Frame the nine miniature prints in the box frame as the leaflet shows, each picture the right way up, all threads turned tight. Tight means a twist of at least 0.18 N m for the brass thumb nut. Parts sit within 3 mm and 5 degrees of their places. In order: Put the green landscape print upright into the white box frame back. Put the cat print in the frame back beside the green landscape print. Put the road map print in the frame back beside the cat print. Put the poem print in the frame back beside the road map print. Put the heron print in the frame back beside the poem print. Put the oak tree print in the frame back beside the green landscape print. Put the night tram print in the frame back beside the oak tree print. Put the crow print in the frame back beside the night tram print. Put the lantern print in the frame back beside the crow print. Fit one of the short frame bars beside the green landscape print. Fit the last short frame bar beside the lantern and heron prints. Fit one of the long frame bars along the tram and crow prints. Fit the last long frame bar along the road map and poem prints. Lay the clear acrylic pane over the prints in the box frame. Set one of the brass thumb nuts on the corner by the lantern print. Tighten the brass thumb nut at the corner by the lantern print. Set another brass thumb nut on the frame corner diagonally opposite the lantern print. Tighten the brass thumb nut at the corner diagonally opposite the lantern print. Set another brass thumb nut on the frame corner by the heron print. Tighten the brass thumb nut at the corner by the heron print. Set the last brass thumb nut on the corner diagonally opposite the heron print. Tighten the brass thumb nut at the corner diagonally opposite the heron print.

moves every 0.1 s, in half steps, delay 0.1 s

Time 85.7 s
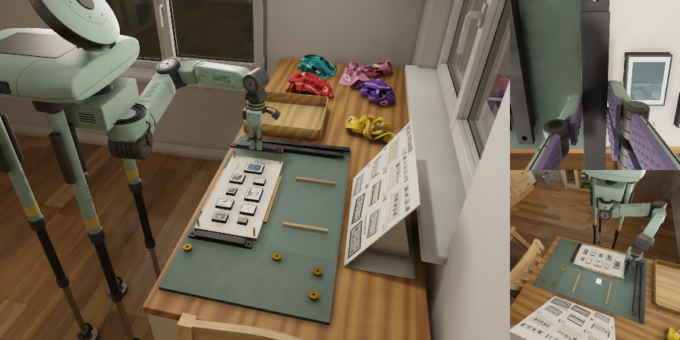C536 R502704575500600500476500403021e422654617

hold
R500502500
hold
hold
hold
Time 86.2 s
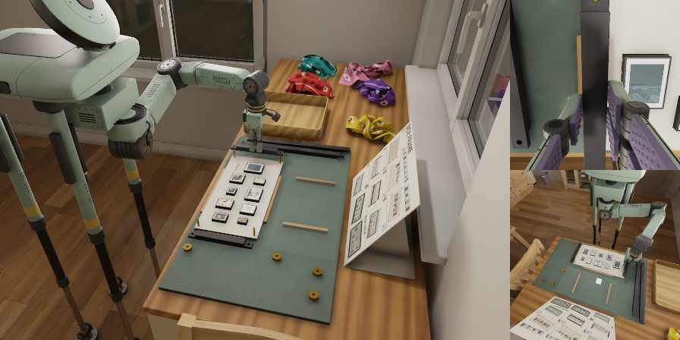C536 R502706574500600500476500403021e423654617

R500508500
R500518500
R499522498
R500520500e502518504
R502514499
R502508499
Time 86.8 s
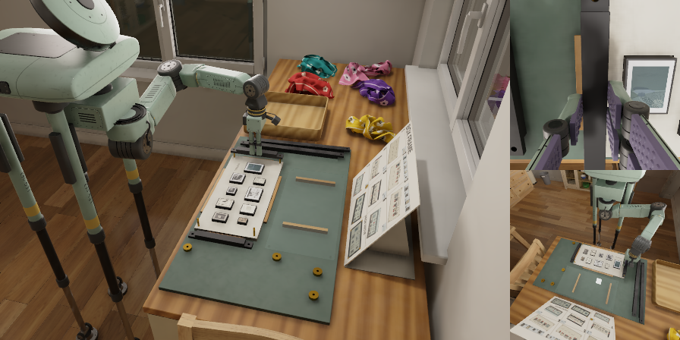C536 R502709574500600500476500403021e423657617

R500502500
R498504501
R498506501
R498510501
R498518501
R501522502
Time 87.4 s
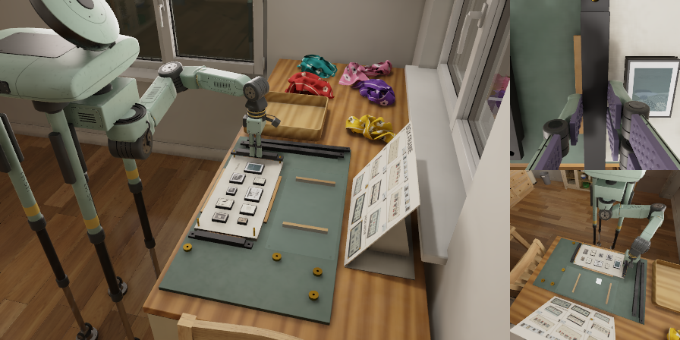C536 R502712574500600500476500403021e423658618

R501520502
R501518502
R501512502
hold
hold
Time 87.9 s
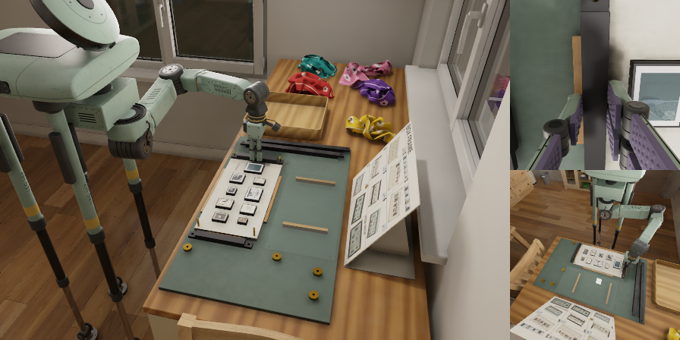C536 R502716574500600500477500403021e423660618

R501502502500500500510
R501502502500500500508
hold
hold
R499490498
R499472498
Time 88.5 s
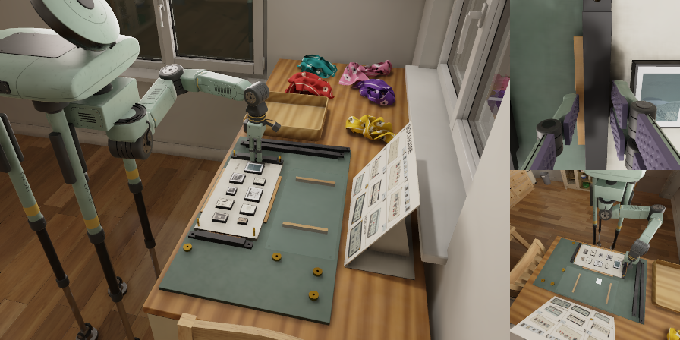C536 R502716575500600500477500403029e423660618

R498450490
R493434473
R485440441
R474468407
R470492385
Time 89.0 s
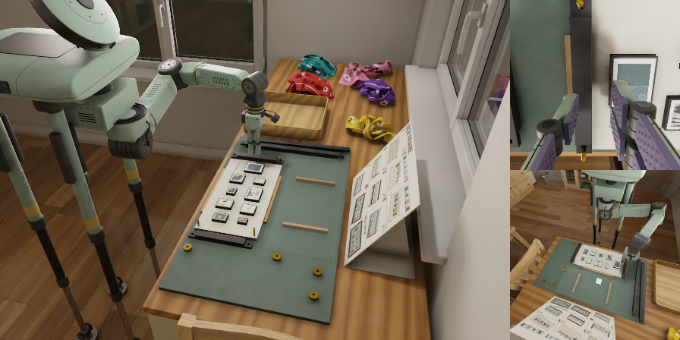C536 R500704569500600500477500403029e424654616

R469500379500500500500
R467500379500500500497
R466500376500500500497
R467500377
R469502377
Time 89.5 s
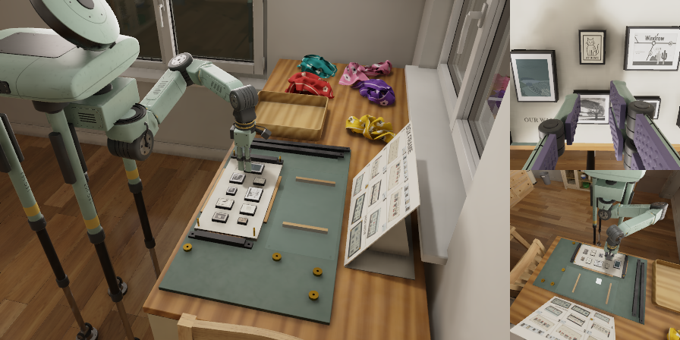C536 R492703538500600501477501403026e438646609

R468502375e589500444
R467500377e596514434
R467500377
R468500375498502501500e588494410
R469500379e587510406
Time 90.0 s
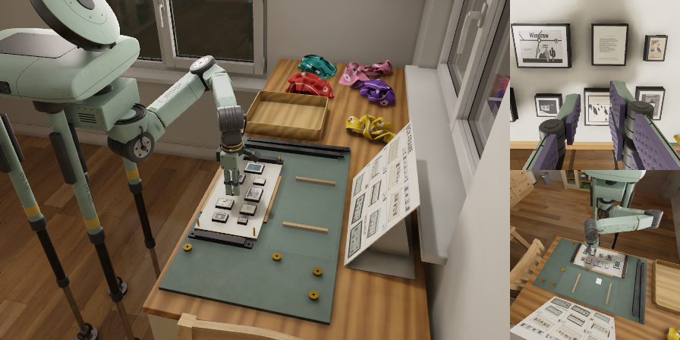C536 R484703506500600501477501403026e461643592

R468500375e581508393
R471506387
R472512401e547496405
R481520434e538520435
R493526466e527538467
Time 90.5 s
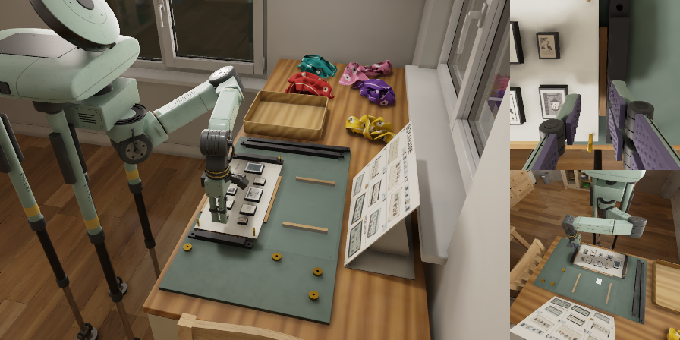C536 R476704476500600501476501403026e479643566

R498524490e515534494
R500516500e505520502
R500508500
hold
R500502500
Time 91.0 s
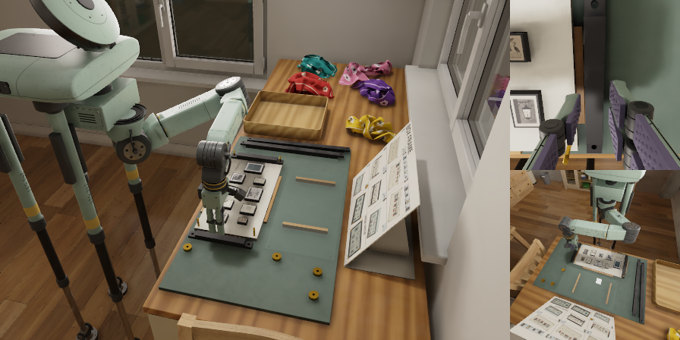C536 R475709472500600500476500403026e483649562

hold
hold
R501516502
R501530502
R501538502
R502532499
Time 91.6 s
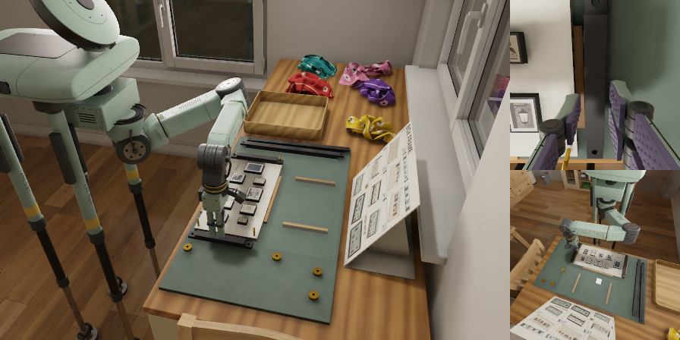C536 R475712472500600500476500403026e483650562

R499526498
R498518496
R498510494
R500502494
R500502494
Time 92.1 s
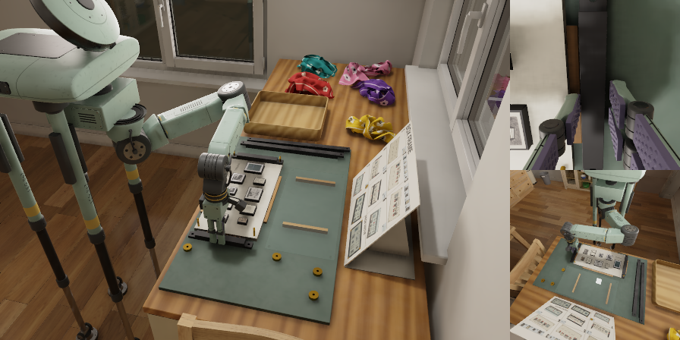C536 R475718471500600500476500403027e484653561

R500504494
R498506496
hold
hold
hold
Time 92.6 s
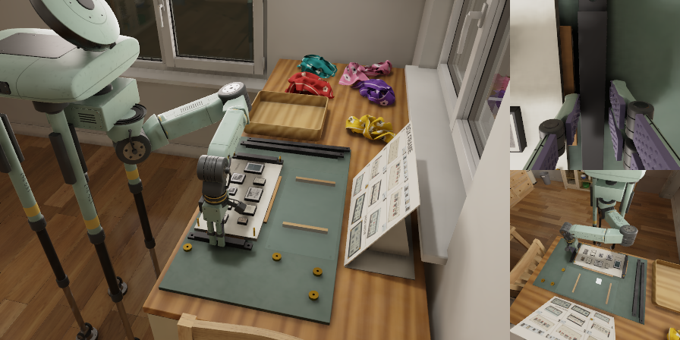C536 R475719470500600500476500403027e485653560

R500500500500500500489
hold
hold
hold
hold
hold
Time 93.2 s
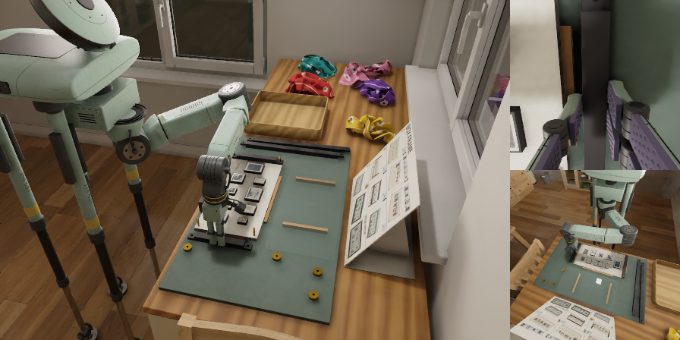C536 R475719470500600500476500403022e485653560

R500500500500500500492
hold
hold
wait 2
R500480500500500500490
R501458502
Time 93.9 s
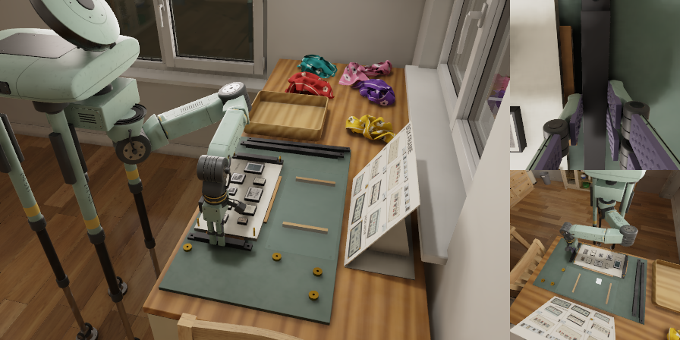C536 R475719470500600500476500403021e485653560

R503430507
R506420515
R515438531
R520472544500498500500
R519502540e488514539
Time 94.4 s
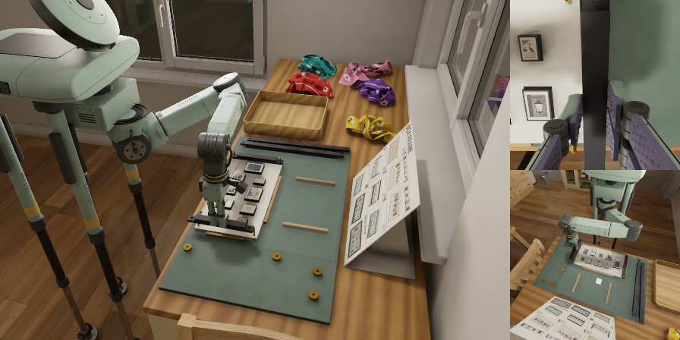C536 R477703475500600500476500403021e481646564

R513514525
R506516510
R502510506
hold
R501502502
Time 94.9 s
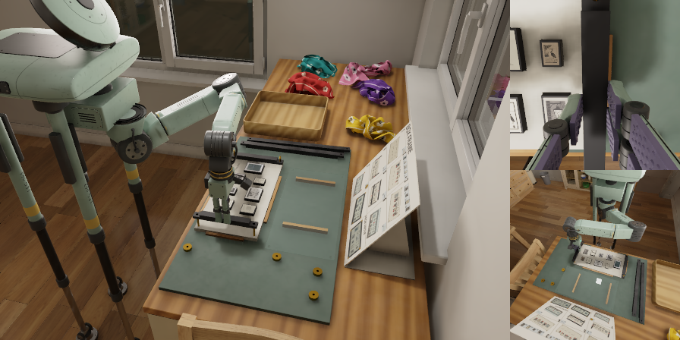C536 R479705480500600500477500403021e479649570

hold
hold
hold
R500508500
R500518500
R498522501
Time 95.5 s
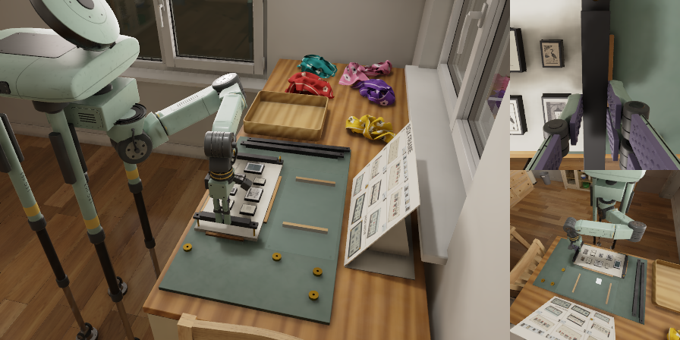C536 R479707480500600500477500403021e479649570

R498520501
R500514500
R502508499
hold
R498502501
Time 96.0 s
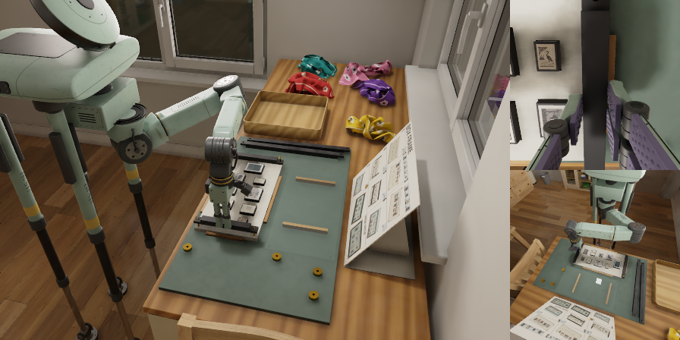C536 R479711480500600500477500403021e480651570

R498504501
R500508500
R501512497
R499518498
R499520498
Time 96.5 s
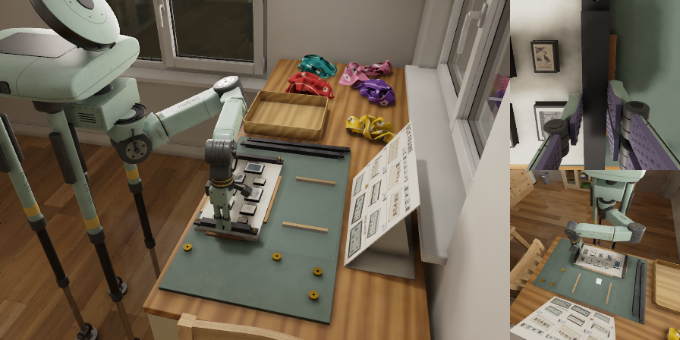C536 R479713480500600500477500403021e480652570

R499518498
R499512498
hold
hold
R499502498500500500510
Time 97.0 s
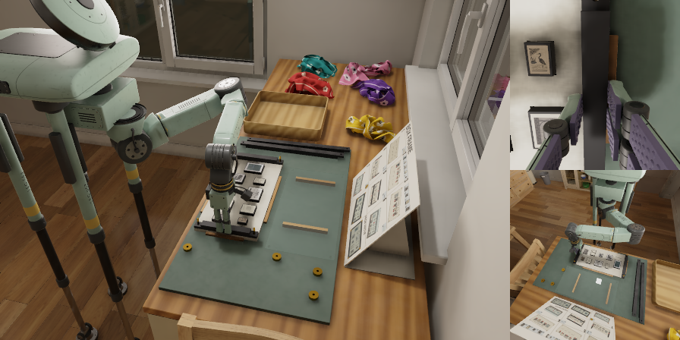C536 R479715480500600500477500403021e481653570

R499502498500500500508
hold
hold
R501488502
R500470500
